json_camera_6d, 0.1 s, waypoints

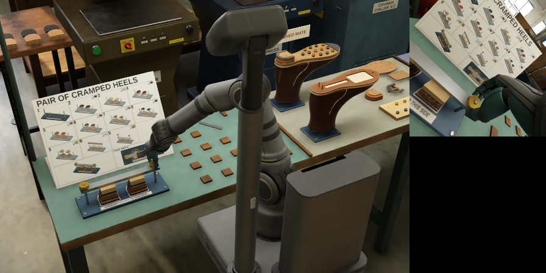R -164 87 1660, 2 81 59, -39 -54 75, 25, tips 13 20 105, 18 58 106, 4 57 106. Base. Camera 1133, -2 -81 -59
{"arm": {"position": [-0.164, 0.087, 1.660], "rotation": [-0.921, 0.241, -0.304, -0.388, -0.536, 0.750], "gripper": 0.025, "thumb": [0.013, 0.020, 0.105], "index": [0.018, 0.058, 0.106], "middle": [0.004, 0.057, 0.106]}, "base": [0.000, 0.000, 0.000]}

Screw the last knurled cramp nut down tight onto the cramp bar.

{"arm": {"position": [-0.164, 0.086, 1.660], "rotation": [-0.985, 0.115, -0.127, -0.171, -0.576, 0.799], "gripper": 0.008, "thumb": [0.014, 0.035, 0.100], "index": [0.017, 0.044, 0.102], "middle": [0.004, 0.052, 0.103]}, "base": [0.000, 0.001, 0.000]}
